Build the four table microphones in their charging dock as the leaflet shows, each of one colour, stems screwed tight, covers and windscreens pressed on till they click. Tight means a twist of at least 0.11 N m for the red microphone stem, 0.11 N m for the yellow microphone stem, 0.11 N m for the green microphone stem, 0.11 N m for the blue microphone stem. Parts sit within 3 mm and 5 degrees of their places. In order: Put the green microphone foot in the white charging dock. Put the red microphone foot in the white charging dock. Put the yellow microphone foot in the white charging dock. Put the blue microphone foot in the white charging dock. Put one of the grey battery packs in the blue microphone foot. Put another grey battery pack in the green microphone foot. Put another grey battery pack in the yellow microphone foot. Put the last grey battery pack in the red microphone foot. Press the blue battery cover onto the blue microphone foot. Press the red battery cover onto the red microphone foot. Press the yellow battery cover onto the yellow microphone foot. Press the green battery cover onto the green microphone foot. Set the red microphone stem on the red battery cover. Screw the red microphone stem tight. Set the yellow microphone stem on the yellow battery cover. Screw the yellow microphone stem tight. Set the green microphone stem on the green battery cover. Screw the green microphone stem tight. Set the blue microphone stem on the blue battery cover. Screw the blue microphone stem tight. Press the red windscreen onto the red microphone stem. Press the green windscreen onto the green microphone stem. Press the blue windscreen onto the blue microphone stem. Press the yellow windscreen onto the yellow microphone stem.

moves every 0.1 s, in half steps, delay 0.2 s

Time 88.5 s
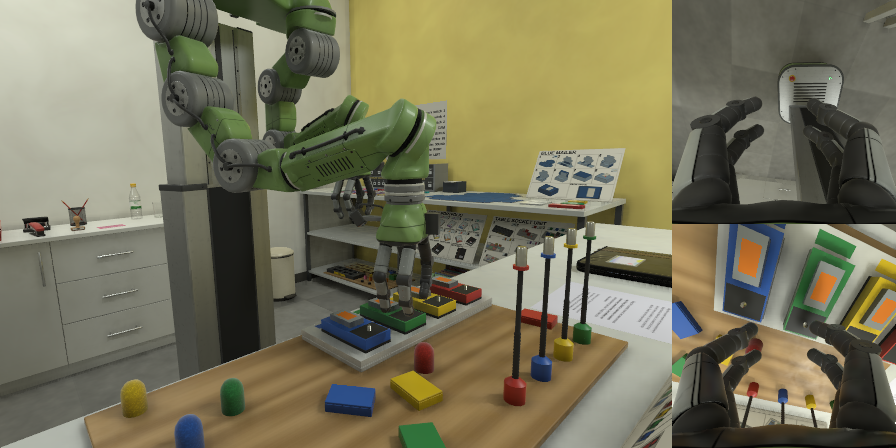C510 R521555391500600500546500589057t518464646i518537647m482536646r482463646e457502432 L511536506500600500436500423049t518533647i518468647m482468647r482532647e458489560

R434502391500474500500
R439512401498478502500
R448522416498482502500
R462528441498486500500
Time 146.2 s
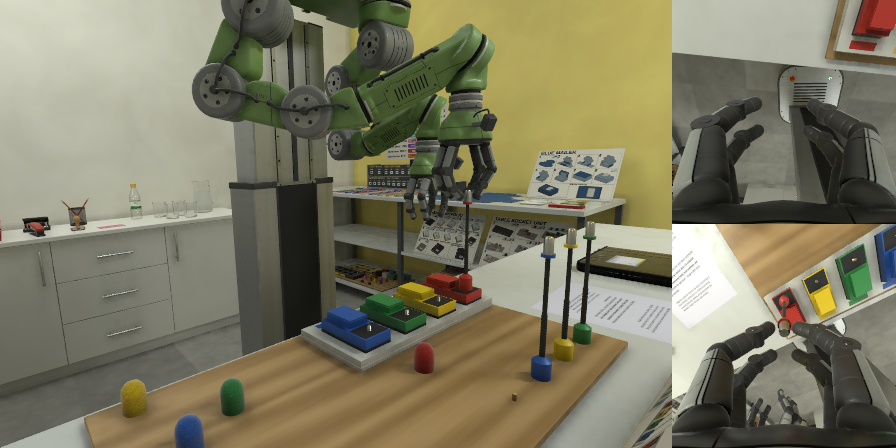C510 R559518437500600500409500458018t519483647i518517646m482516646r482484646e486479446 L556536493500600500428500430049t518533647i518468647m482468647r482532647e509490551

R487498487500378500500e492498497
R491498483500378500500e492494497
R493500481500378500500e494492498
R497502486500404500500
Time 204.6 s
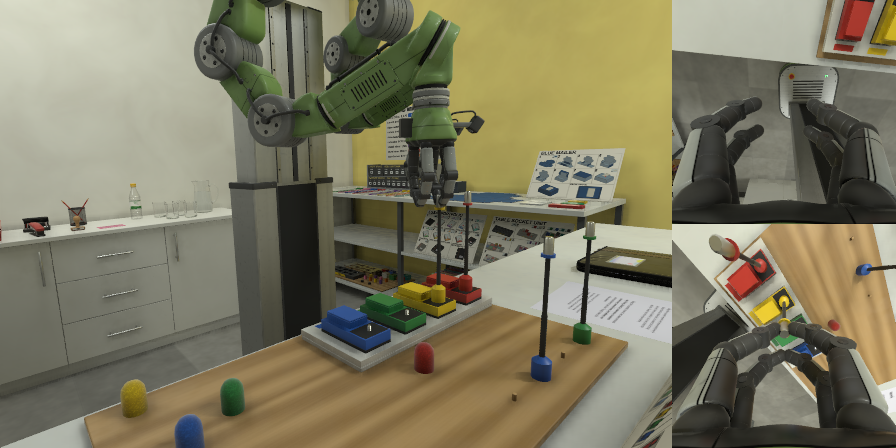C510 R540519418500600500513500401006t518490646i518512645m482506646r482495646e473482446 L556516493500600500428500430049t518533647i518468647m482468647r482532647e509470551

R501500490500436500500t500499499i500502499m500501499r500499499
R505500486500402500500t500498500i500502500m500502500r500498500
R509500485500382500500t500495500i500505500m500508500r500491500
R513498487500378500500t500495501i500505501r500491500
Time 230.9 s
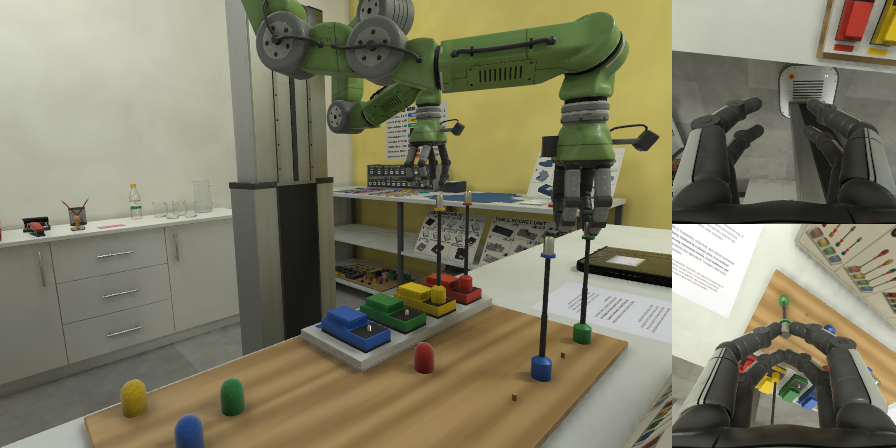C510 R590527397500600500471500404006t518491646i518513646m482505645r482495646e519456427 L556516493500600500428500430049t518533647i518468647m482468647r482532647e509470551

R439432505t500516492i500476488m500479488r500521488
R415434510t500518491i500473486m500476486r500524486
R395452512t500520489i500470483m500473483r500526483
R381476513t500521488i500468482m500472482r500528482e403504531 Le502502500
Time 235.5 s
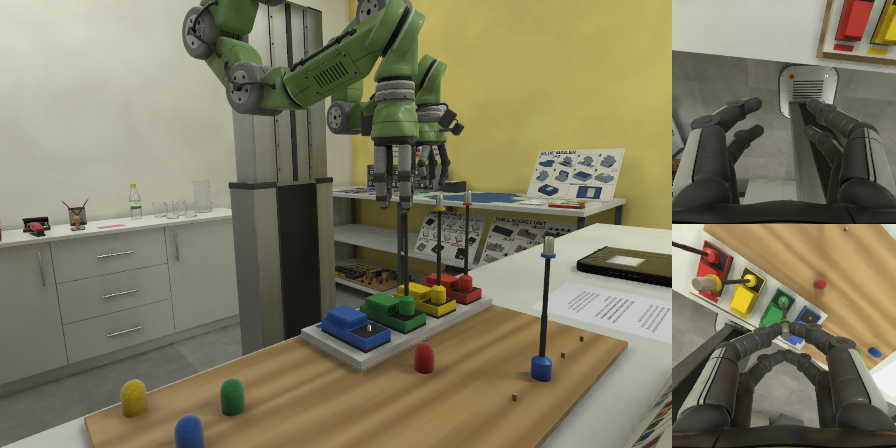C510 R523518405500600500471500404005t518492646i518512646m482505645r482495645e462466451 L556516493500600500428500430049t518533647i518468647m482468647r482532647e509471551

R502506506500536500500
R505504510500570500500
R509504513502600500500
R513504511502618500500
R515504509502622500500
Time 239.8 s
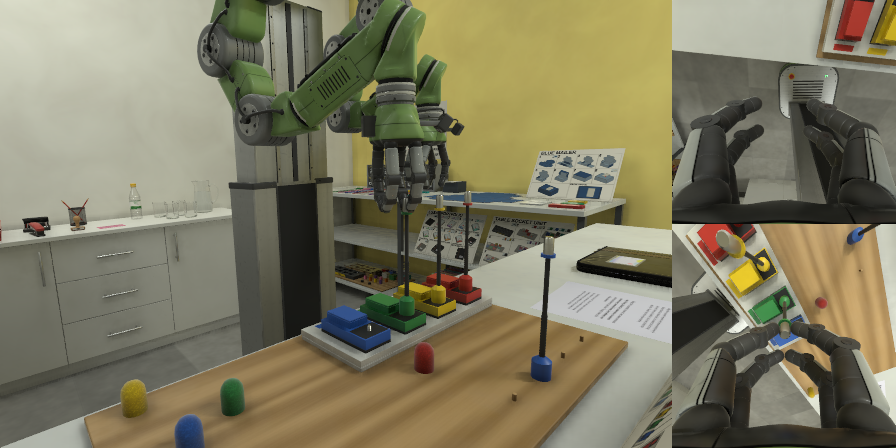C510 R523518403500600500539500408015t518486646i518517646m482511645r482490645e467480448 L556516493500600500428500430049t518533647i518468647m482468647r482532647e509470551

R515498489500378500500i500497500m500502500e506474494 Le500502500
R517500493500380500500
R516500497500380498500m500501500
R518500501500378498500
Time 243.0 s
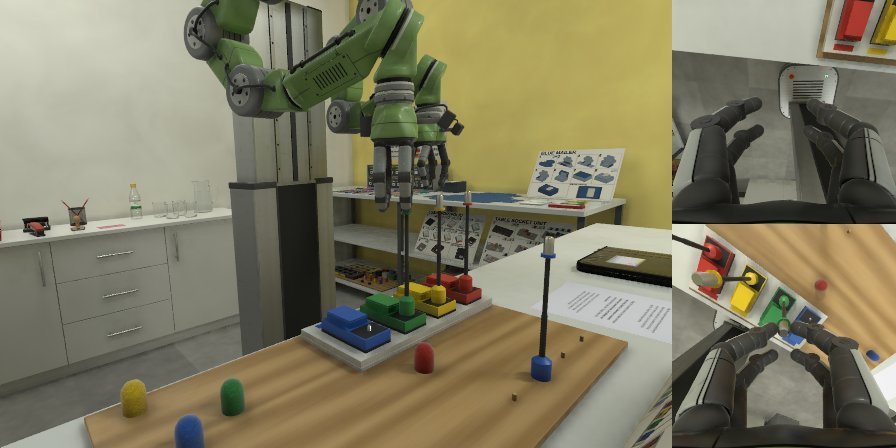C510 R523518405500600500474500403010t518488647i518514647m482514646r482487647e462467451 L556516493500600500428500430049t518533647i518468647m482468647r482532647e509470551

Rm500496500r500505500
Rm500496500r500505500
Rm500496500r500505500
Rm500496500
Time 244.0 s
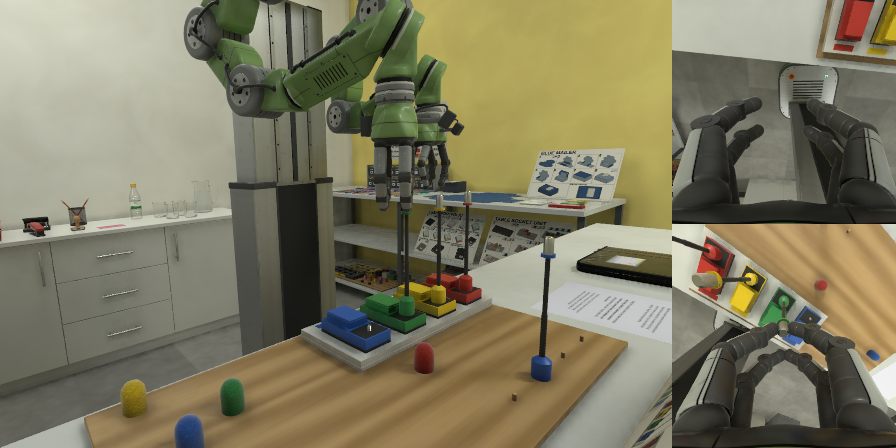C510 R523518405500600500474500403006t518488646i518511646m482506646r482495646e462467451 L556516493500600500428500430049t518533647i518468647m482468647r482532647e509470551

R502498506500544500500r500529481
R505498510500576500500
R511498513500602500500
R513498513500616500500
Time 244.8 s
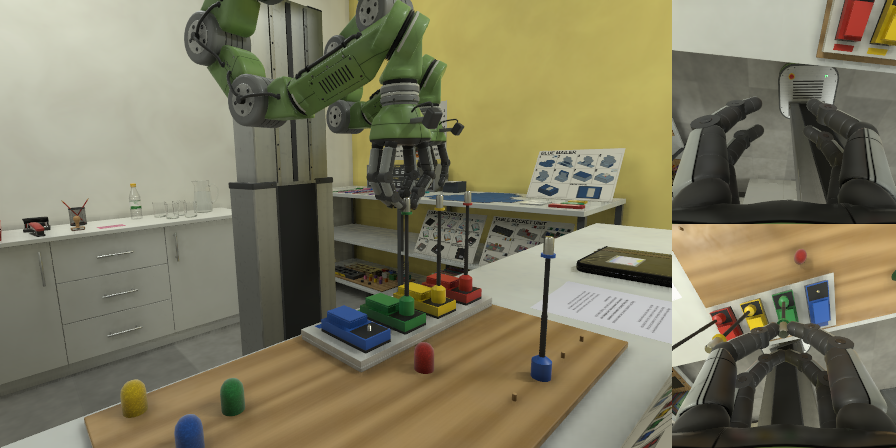C510 R526518408500600500403500474005t518489646i518510646m482506645r482496646e464474450 L556516493500600500428500430049t518533647i518468647m482468647r482532647e509470551

R518498495500618500500
R517498491500620500500e519512489
R513498487500620500500e515506489
R509498485500620500500e515500491
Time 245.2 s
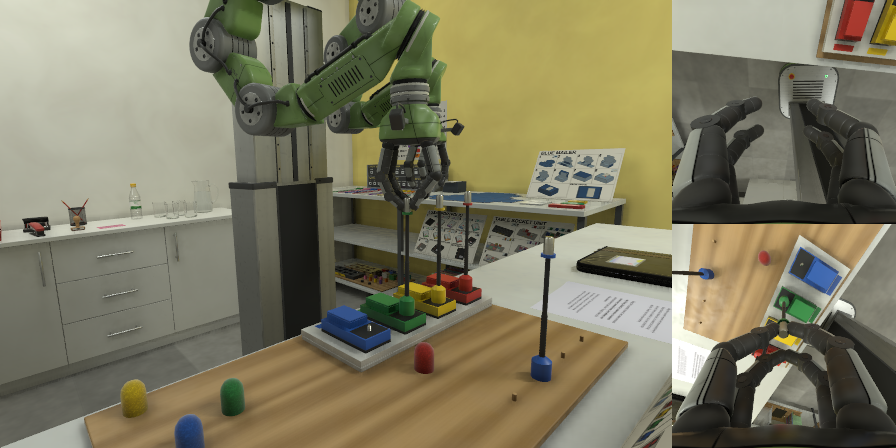C510 R530518407500600500423500564005t518489646i518510646m482506645r482496646e468477447 L556516493500600500428500430049t518533647i518468647m482468647r482532647e509470551

R505500484500618500500e511500493
R501498482498618500500e509498493
R497498482498620500500e509502493
R495498482500620500500e504500494
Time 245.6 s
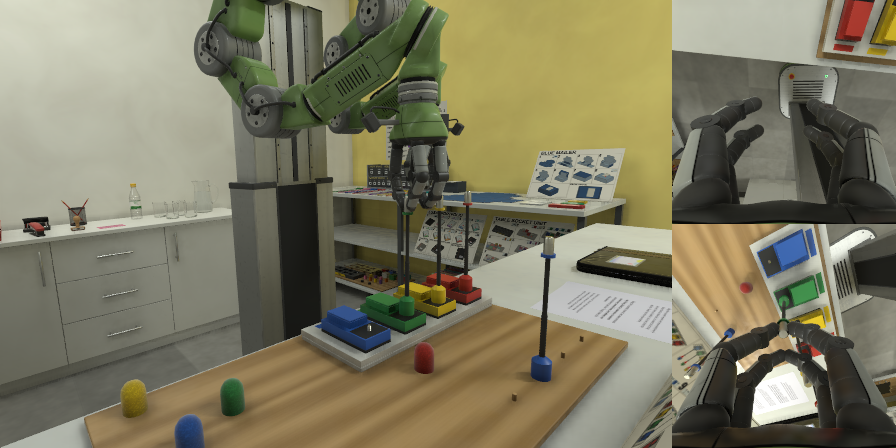C510 R532518405500600500487500599005t518489646i518510646m482506645r482496646e471478445 L556516493500600500428500430049t518533647i518468647m482468647r482532647e509470551

R491498483500620500500e502498496
R487500485500620500500e498498500
R485500489500620500500e496500502
R483498493500620500500e494500504
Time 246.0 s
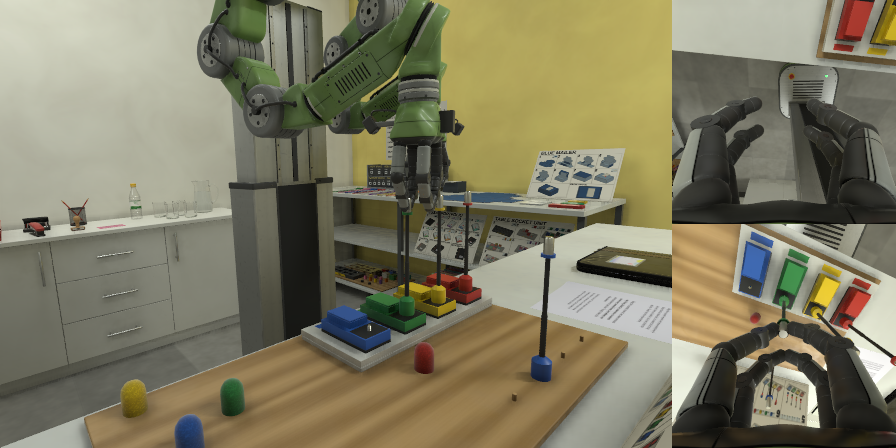C510 R530518401500600500566500575005t518489646i518510646m482506645r482496646e471478445 L556516493500600500428500430049t518533647i518468647m482468647r482532647e509470551

R480500496500620500500e492500505
R480500500500620500500e487500507
R482500505500618500500e487500509
R483498507500618500500e487500509
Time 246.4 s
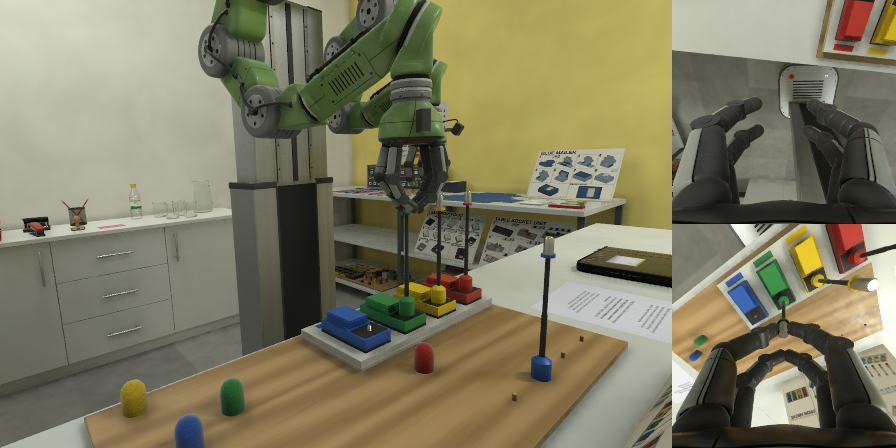C510 R527518400500600500600500500005t518489646i518510646m482506645r482496646e469478446 L556516493500600500428500430049t518533647i518468647m482468647r482532647e509470551

R483498511500620500500e487498511
R487500513500620500500e487504509
R491500515500620500500
R493498517500620500500
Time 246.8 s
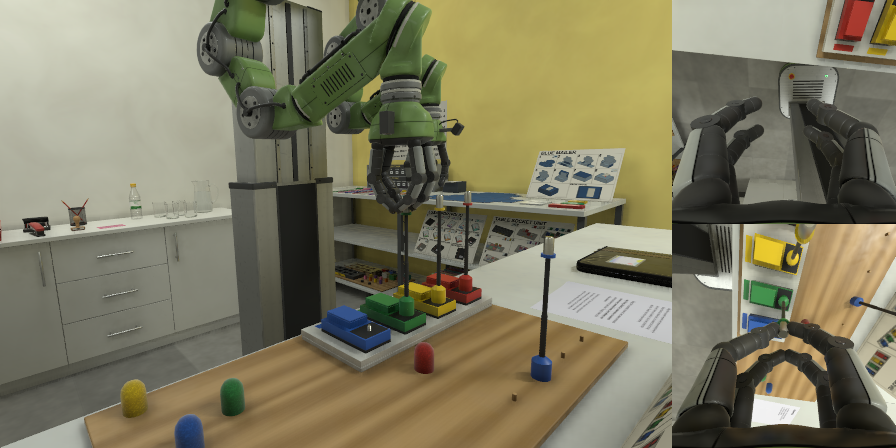C510 R523518402500600500558500418005t518489646i518510646m482506645r482496646e466478448 L556516493500600500428500430049t518533647i518468647m482468647r482532647e509470551

R497498518500612500500
R501500512500572498500
R502500504500530498500
hold
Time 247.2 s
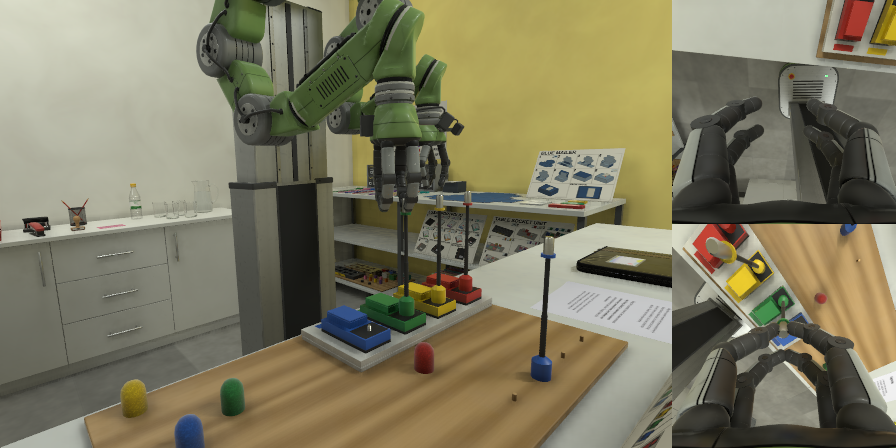C510 R523518405500600499489499401005t518489646i518510646m482506645r482496646e465482449 L556516493500600500428500430049t518533647i518468647m482468647r482532647e509471551

hold
R498498500502496500500t501516493i499476488m500478488r500523487
R498498500500494500500t500506498i500491497m500492497r500508497
R500500498500488500500t500499500i500501500m500501500r500499500
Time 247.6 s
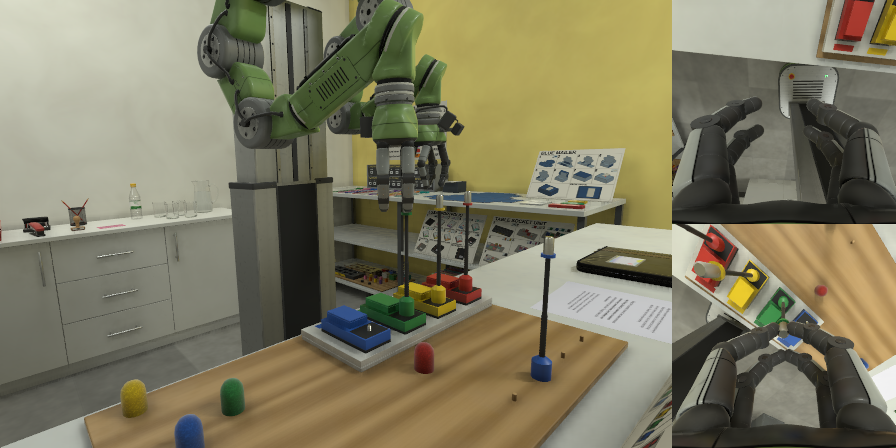C510 R523518405500600500486500401005t518489646i518510646m482506645r482496646e465482449 L556516493500600500428500430049t518533647i518468647m482468647r482532647e509471551

R500500496500474500500i500501500m500501500
R499500490500438500500t500498499i500502499m500501499r500499499
R501500486500402500500t500498499i500502499m500502499r500498499
R505500484500382502500t500496500i500504500m500503500r500497500
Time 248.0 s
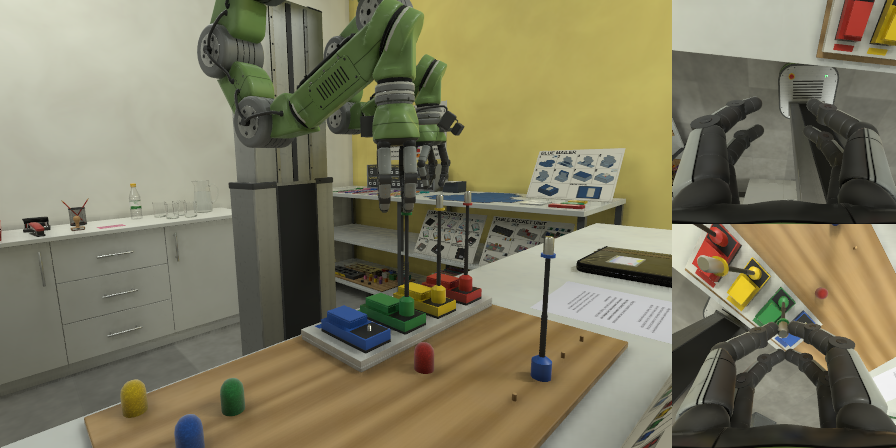C510 R523518404500600500501500400010t518487646i518512647m482508646r482494646e466481449 L556516493500600500428500430049t518533647i518468647m482468647r482532647e509471551

R509500485500378500500t500497500i500503500m500503500r500497500
R513498487500378500500t500499500m500506500r500494500e506476494
R513498489498380500500t500501500m500506500r500492500
R517498493498378500500t500501501m500505501r500493501
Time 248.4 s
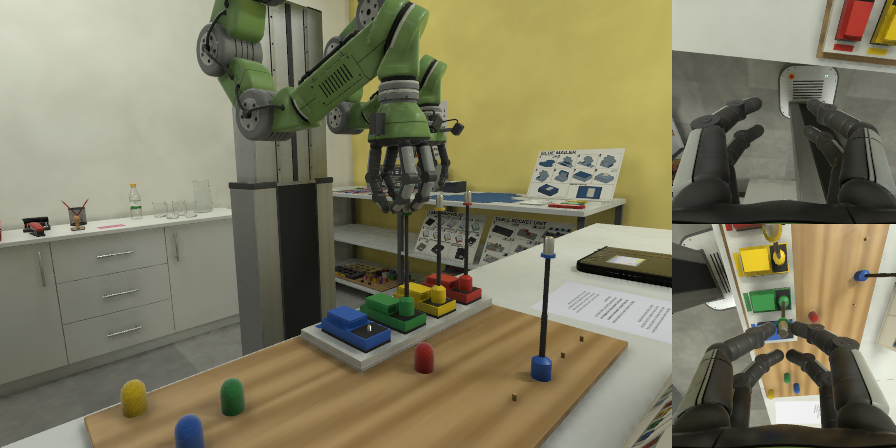C510 R524518401500600501581501441017t518483646i518516646m482511646r482490646e468477447 L556516493500600500428500430049t518533647i518468647m482468647r482532647e509470551

R518502497500378500500t500500501i500501501m500503501
R518498501500380500500m500502501
R518498505500380500500
R515500509500378500500
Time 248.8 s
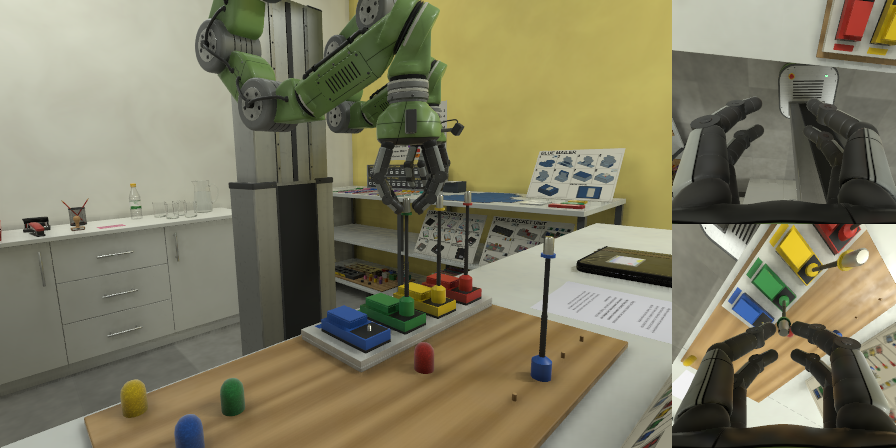C510 R528518400499600500597501523017t518484647i518517647m482516646r482484647e469473446 L556516493500600500428500430049t518533647i518468647m482468647r482532647e509470551

R513500513500378500500
R511498517500378498500
R507498519500378498500
R503500518500380500500
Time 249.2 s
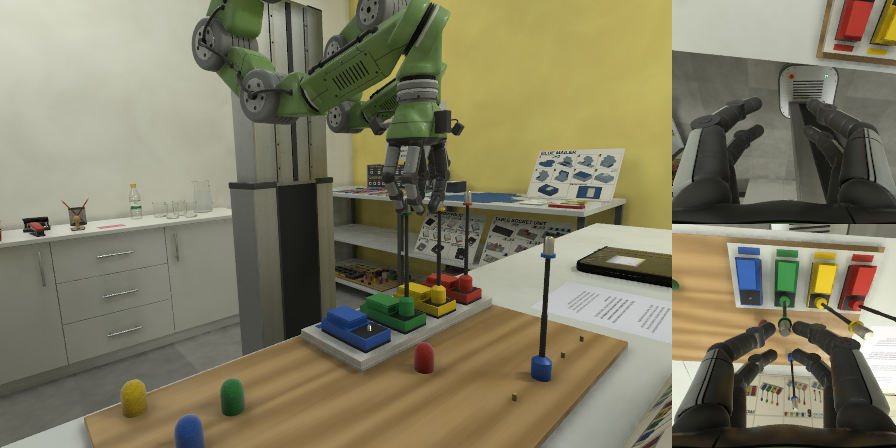C510 R531518402500600500545500589017t518484647i518517647m482517647r482484647e470469446 L556516493500600500428500430049t518533647i518468647m482468647r482532647e509470551

R499500518500380500500
R495500518500380500500e487494509
R491500517500378500500e487502509
R489500517500378500500e485504509
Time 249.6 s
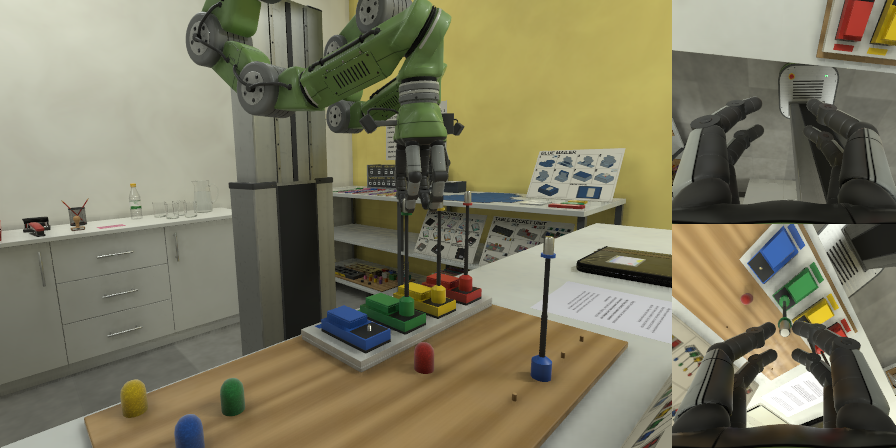C510 R531518405500600500472500596017t518484647i518517647m482517647r482484647e468467447 L556516493500600500428500430049t518533647i518468647m482468647r482532647e509470551

R487498513500378500500e485502509
R483500509500378500500e485502511
R482500505500380500500e485502509
R480500500500380500500e485500509
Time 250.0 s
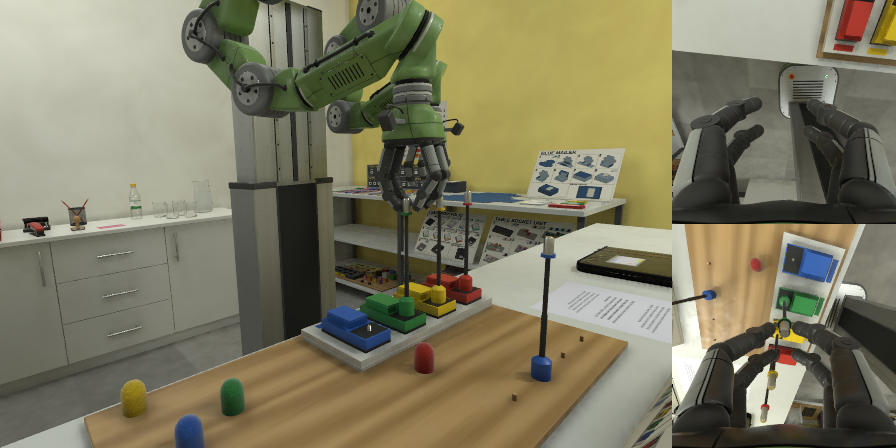C510 R529518408500600500408500540017t518484647i518517647m482517647r482484647e465467449 L556516493500600500428500430049t518533647i518468647m482468647r482532647e509470551

R480498496500378500500e487500509
R483500493500378500500e491502507
R485500489500378500500e496500504
R487500487500378500500e498500502
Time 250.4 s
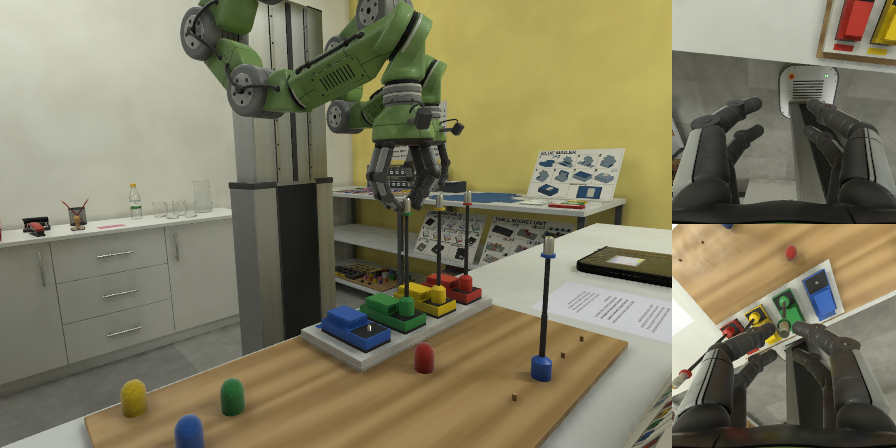C510 R525518408500600500415500447017t518484647i518517647m482517647r482484647e462467451 L556516493500600500428500430049t518533647i518468647m482468647r482532647e509470551

R489500485498386500500
R495500490498426500500
R498500496500470500500
hold
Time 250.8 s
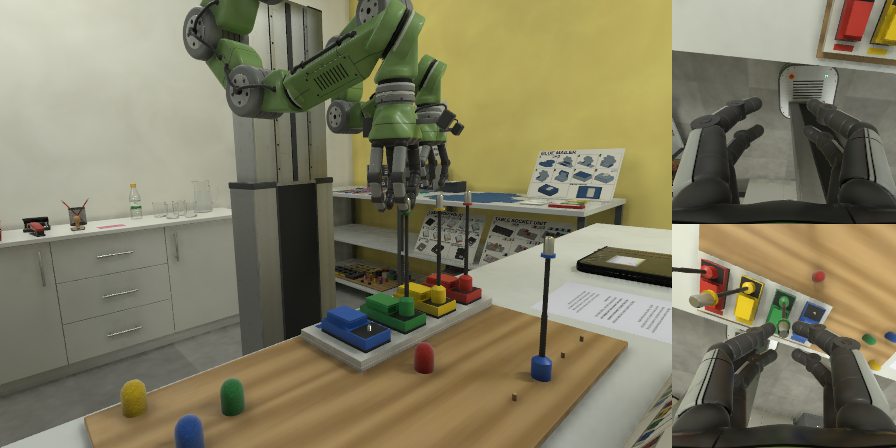C510 R523518405500600500470500405017t518484647i518517647m482517647r482484647e462466452 L556516493500600500428500430049t518533647i518468647m482468647r482532647e509470551

hold
R500498502500502500500t500503500i500496500m500497500r500503500
Rt500505500i500494500m500495500r500505500
R500498502500502500500r500505500
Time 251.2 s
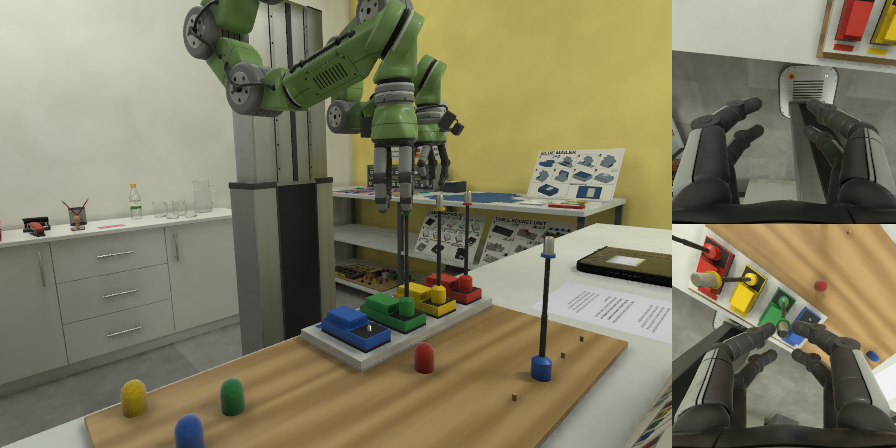C510 R523518405500600500475500403014t518485647i518516647m482516647r482485647e462466452 L556516493500600500428500430049t518533647i518468647m482468647r482532647e509470551

Rt500505500i500494500m500495500r500505500
R498500500t501500500i500499499m500495500r500505500
Rm500495500r500505500
Rm500495500r500505500
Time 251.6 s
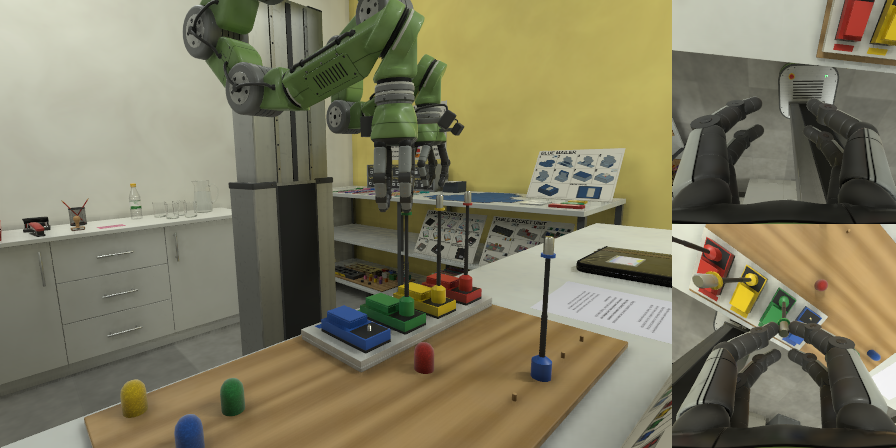C510 R523518405500600500474500403010t518487647i518513647m482510647r482490647e462466452 L556516493500600500428500430049t518533647i518468647m482468647r482532647e509470551

R500500500t500502500i500498500m500497500r500503500
Rt500510496i500486495m500489494r500511494
Rt499518492i500475488m500478487r500522487
Rt500523487i500467480m500471480r500529480
Ri500469481m500472482r500528482
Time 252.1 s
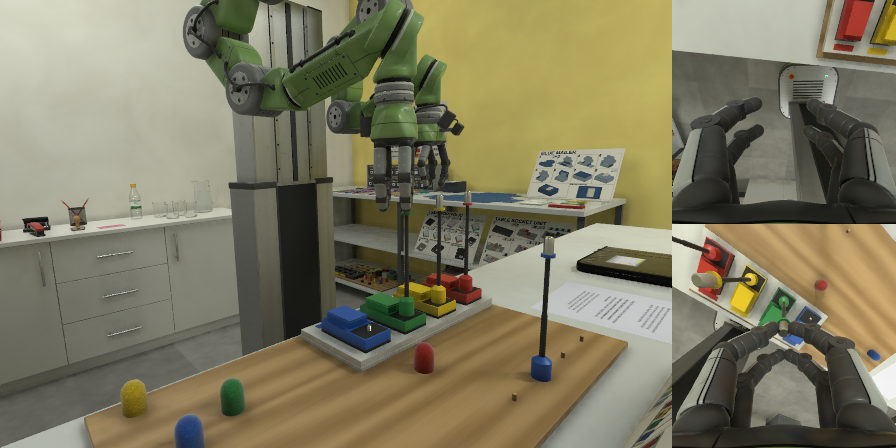C510 R523518405500600500474500403005t519489646i518511646m482505645r482495645e462466452 L556516493500600500428500430049t518533647i518468647m482468647r482532647e509470551

R500498500500504500500i500468481r500528482
R500498502500510500500
R502498504500526500500
R504498506500544500500
R505498510500574500500
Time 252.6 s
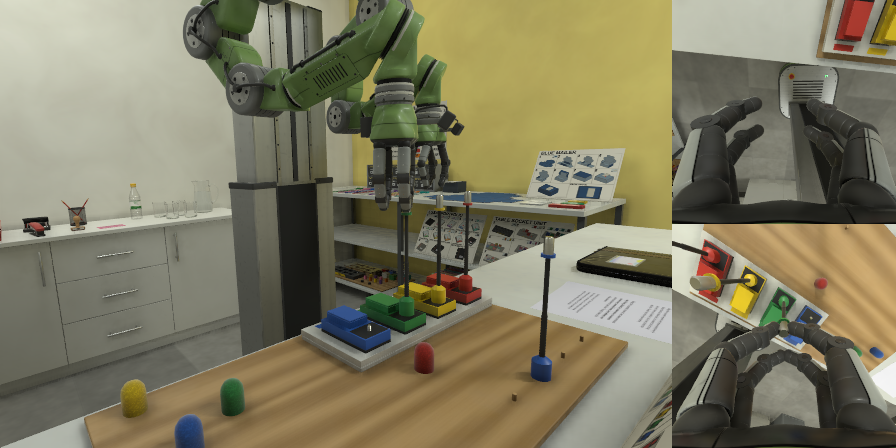C510 R523518406500600500462500408005t519489646i518511646m482505645r482495645e462467452 L556516493500600500428500430049t518533647i518468647m482468647r482532647e509470551

R509498513500602500500
R513498513500616500500
R517498509500620500500
R518498505500620500500
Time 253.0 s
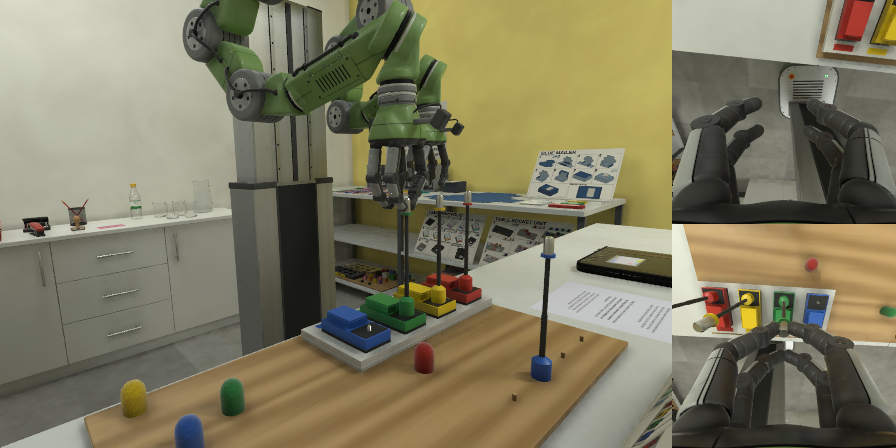C510 R525518408500600500416500446005t519489646i518511646m482505645r482495645e463470451 L556516493500600500428500430049t518533647i518468647m482468647r482532647e509470551

R518498501500620500500
R518498497500620500500
R517500493500620500500
R515498489500620500500
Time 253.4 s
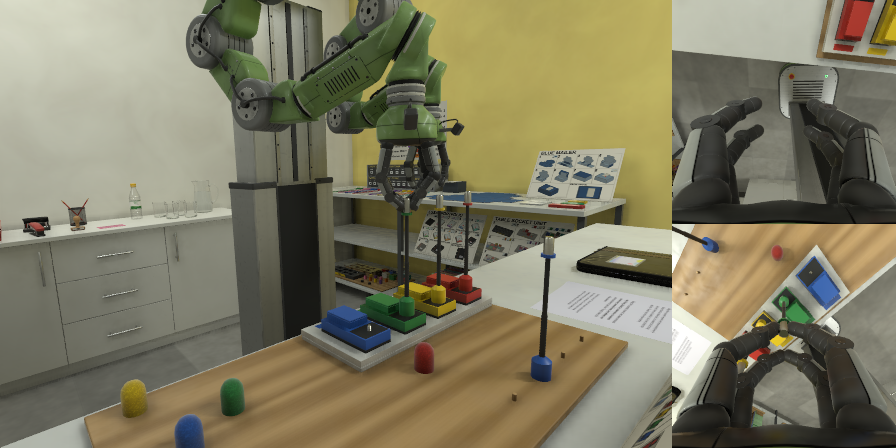C510 R528518408500600500404500528005t519490646i518511646m482505645r482495645e466475449 L556516493500600500428500430049t518533647i518468647m482468647r482532647e509470551

R513498487500618500500e517512489
R509500485500618500500e515504491
R505500484500620500500e511500493
R501498482500620500500e509498493
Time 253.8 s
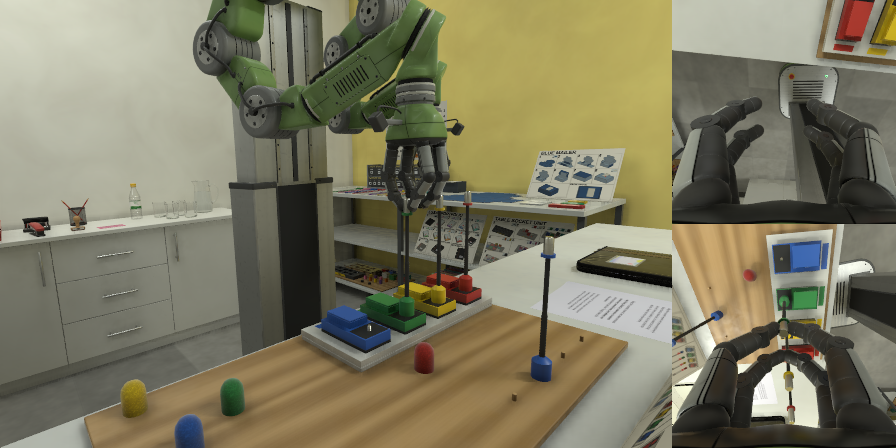C510 R531518405500600500467499594005t519490646i518511646m482505645r482495645e470478446 L556516493500600500428500430049t518533647i518468647m482468647r482532647e509470551

R497500482500620500500e506500494
R493498481498620500500e504502494
R491498485500620500500e502502498
R489500487500618500500e498500500
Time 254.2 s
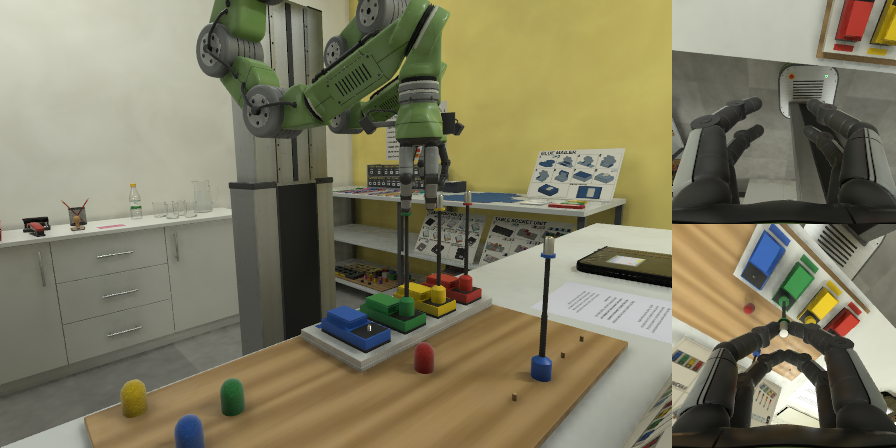C510 R531518402500600500549500587005t519490646i518511646m482505645r482495645e471478445 L556516493500600500428500430049t518533647i518468647m482468647r482532647e509470551

R485500489500618500500e496500500
R483498493500618500500e494500504
R480498495500620500500e492498505
R480500498500620500500e489498507
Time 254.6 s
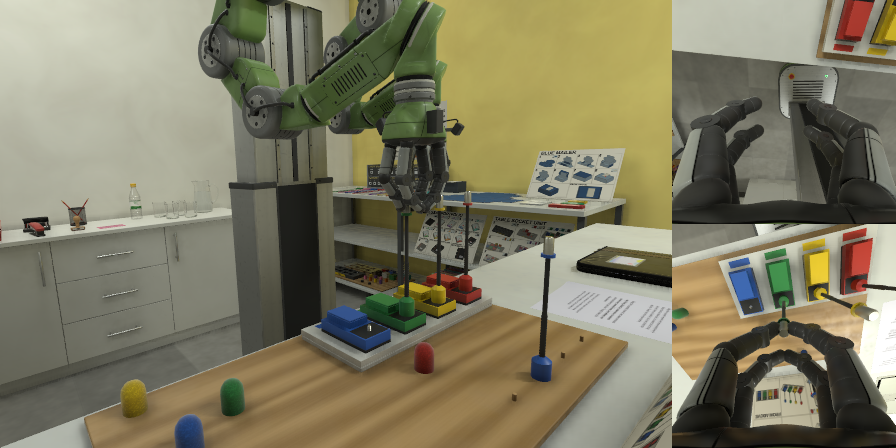C510 R528518400500600500598500521005t519490646i518511646m482505645r482495645e470478445 L556516493500600500428500430049t518533647i518468647m482468647r482532647e509471551

R482500505500620500500e489500509
R483500509500618500500e487502509
R485500511500620500500e487500511
R487498513500620500500
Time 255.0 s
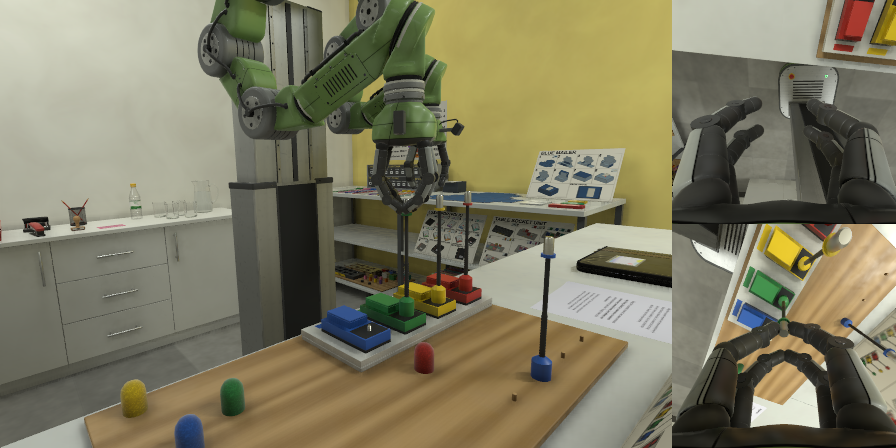C510 R525519400500600500586500449005t519490646i518511646m482505645r482495645e468478447 L556516493500600500428500430049t518533647i518468647m482468647r482532647e509471551

R489500515500620500500
R493500517500620500500
R499500518502610500500
R501500512502572500500
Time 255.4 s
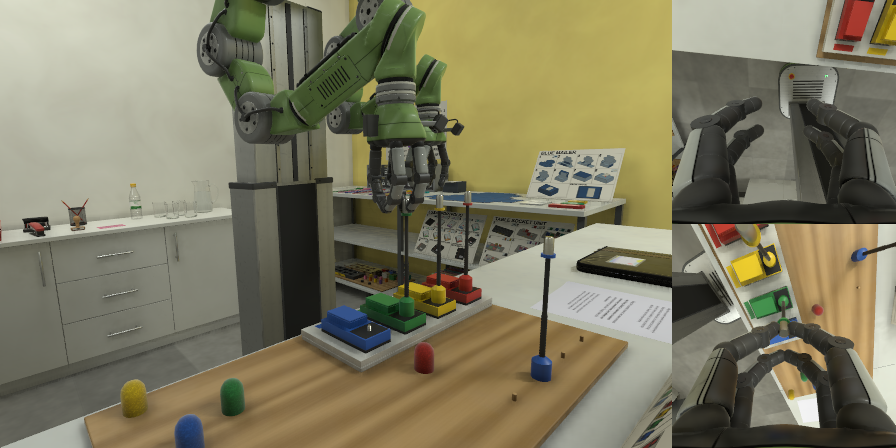C510 R522519404500600500508500400005t519490646i518511646m482505645r482495645e466481449 L556516493500600500428500430049t518533647i518468647m482468647r482532647e509470551

hold
hold
R498498500500500500500
hold
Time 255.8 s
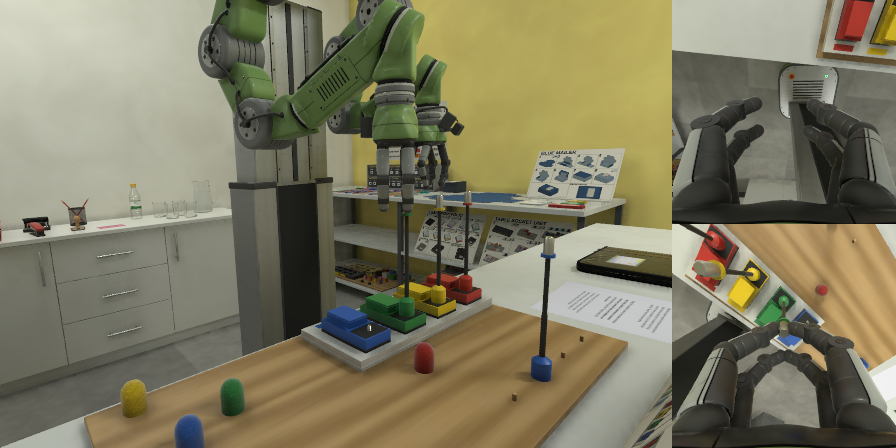C510 R522519405500600500486500401005t519490646i518511646m482505645r482495645e466483449 L556516493500600500428500430049t518533647i518468647m482468647r482532647e509470551

Rt500516492i500475487m500478488r500522488
R500500500500498500500t500506498i500491497m500492497r500508497
R500500500500494500500t500499500i500501500m500501500r500499500
R500500498500486500500t500499500
R498500496500474500500t500499499i500502499m500501499r500499499
R499500490500438500500t500498499i500502499m500502499r500498499
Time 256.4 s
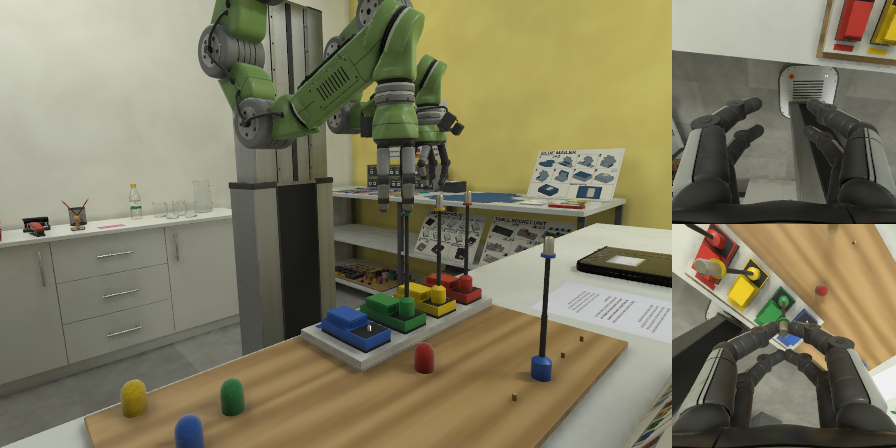C510 R523519405500600500491500400009t519487647i518513647m482507646r482493646e466483449 L556516493500600500428500430049t518533647i518468647m482468647r482532647e509470551

R501500486500402500500t500495500i500504500m500506500r500494500
R505500484500382500500t500495500i500504500m500508501r500492501
R509498485500380500500t500497500i500502500r500492501e506474494 Le500502500
R513498487500380500500t500500501i500501500m500505501r500495501e506474494 Le500504500
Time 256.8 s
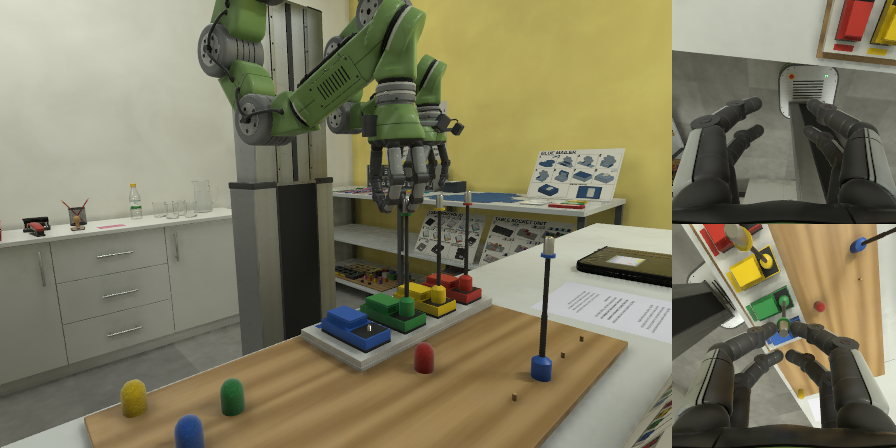C510 R523519402500600500549500413017t519483646i518516646m482512645r482489646e467480448 L556516493500600500428500430049t518533647i518468647m482468647r482532647e509470551

R515498489500378498500
R517500493500378498500t500501500
R518500497500380500500r500499500
R518500501498380500500
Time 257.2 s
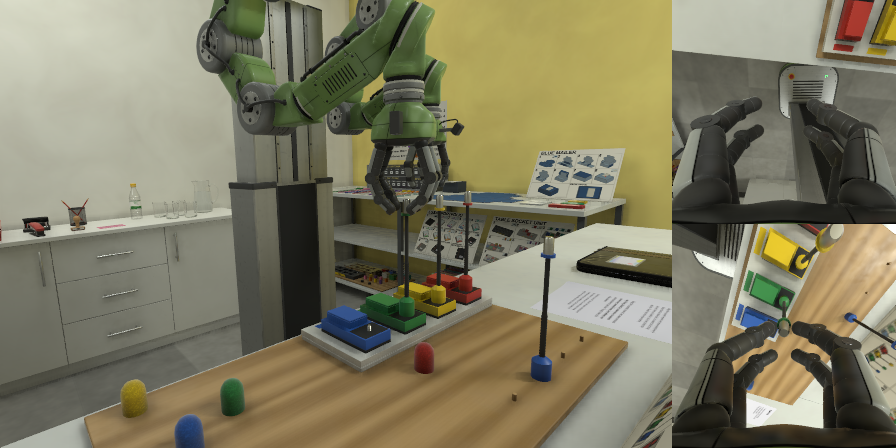C510 R526519400500600501598500480018t519483647i518517646m482516646r482484646e468475447 L556516493500600500428500430049t518533647i518468647m482468647r482532647e509471551

R518498505498378500500
R515498509500378500500
R513500513500378500500
R511500515500378498500
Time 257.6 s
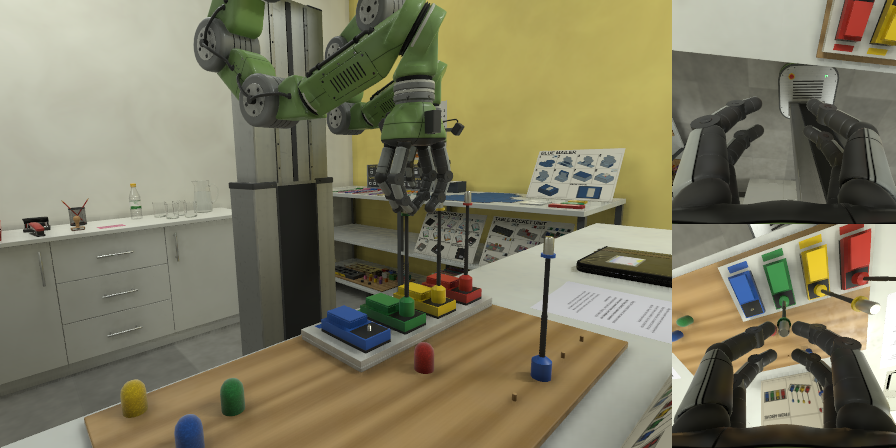C510 R530518400499600500579501562017t519483646i518517646m482516646r482483646e470472446 L556516493500600500428500430049t518533647i518468647m482468647r482532647e509471551

R507498517500378498500
R503498518500380500500
R498500520500380500500
R496500520500380500500
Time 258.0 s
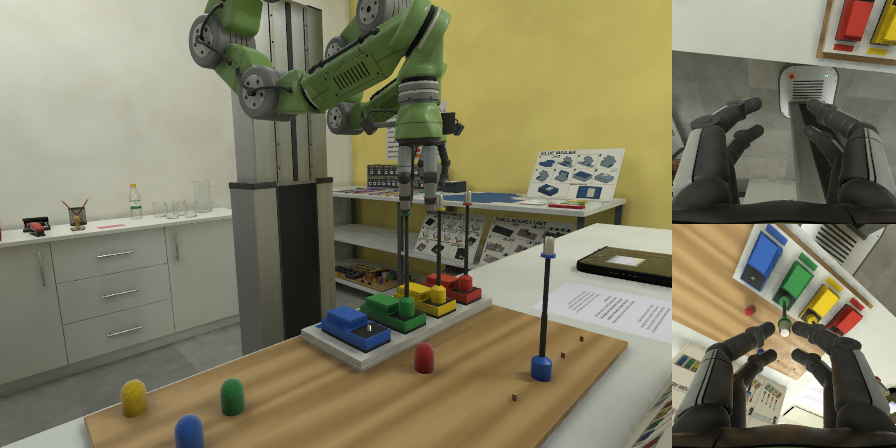C510 R531518404500600500504500600017t519483646i518517646m482516646r482483646e469468447 L556516493500600500428500430049t518533647i518468647m482468647r482532647e509471551

R491500517500378500500e485498509
R489500515500378500500e485504509
R485500513500380500500e483508511 Le498494502
R483498509500380500500e483504511
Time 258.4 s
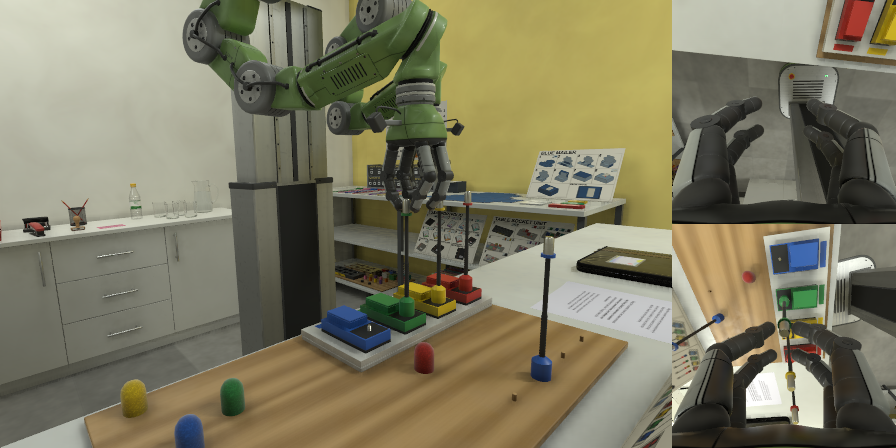C510 R530519407500600500426500568017t519483646i518517646m482516646r482483646e466467448 L556516493500600500428500430049t518533647i518468647m482468647r482532647e509471551

R482500505500378500500e483502511
R480500500500378500500e485502509
R480500496500378500500e489502507
R483500493500378500500e491500507
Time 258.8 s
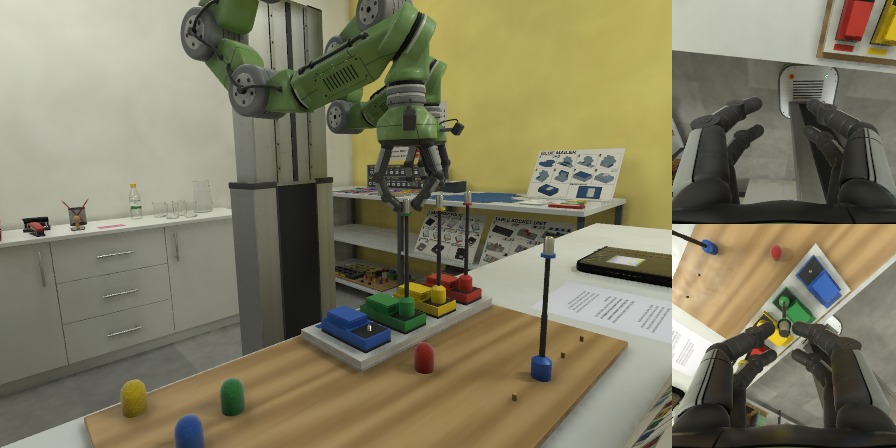C510 R526519409500600500403500478017t519483646i518517646m482516646r482483646e463468450 L556516493500600500428500430049t518533647i518468647m482468647r482532647e509470551

R485500489500378500500e496500506
R487498487500378500500e498500502
R489500485500386500500e500500500
R495500490498428500500e502498500
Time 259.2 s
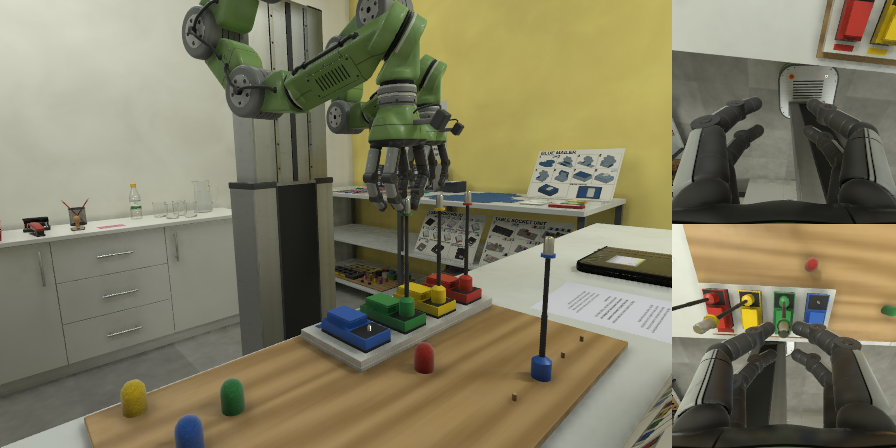C510 R523519407500600500445500416017t519483646i518517646m482516646r482483646e462468452 L556516493500600500428500430049t518533647i518468647m482468647r482532647e509470551

R498500496498470500500
hold
hold
R500500500500502500500t500502500i500498500m500498500r500502500
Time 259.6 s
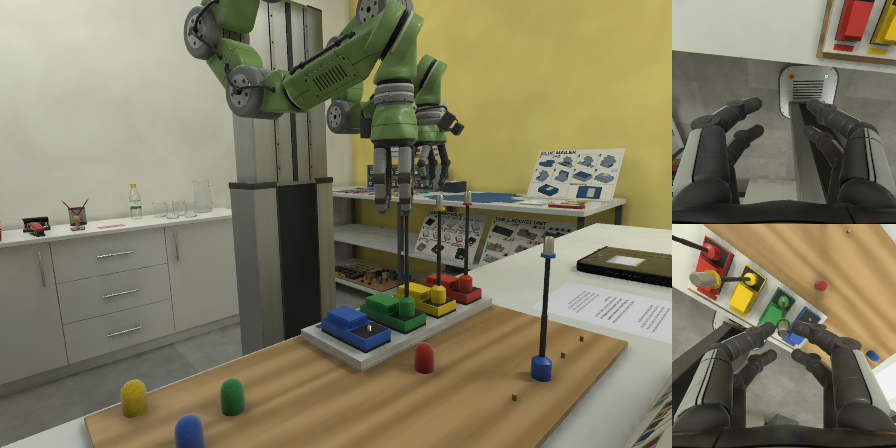C510 R523519405500600500475500403017t519483646i518517646m482516646r482483646e462467452 L556516493500600500428500430049t518533647i518468647m482468647r482532647e509470551

R500500500500504500500t500504500i500496500m500496500r500504500
Rr500504500
Rt500504500i500496500m500496500r500505500
Rt500504500i500496500m500496500r500505500
